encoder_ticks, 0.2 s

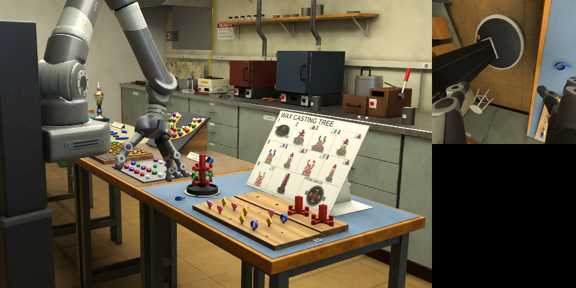R joints -34 30 -29 133 -4 52 2, 335 4 105, -38 -16 -91, 88 -35 -31, 143, tips 0 -85 177, 30 123 158, 0 82 179, -30 125 157. Torso joints 831. Base. Camera -616 -1223 480, 71 68 -19, 70 -72 1
1659,2390,1713,3559,2007,2640,2068,143,0,-85,177,30,123,158,0,82,179,-30,125,157,831,0,0,2048

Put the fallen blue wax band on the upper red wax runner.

1670,2347,1722,3569,1976,2642,2003,127,0,-76,176,30,125,157,0,71,178,-30,125,158,831,0,0,2048
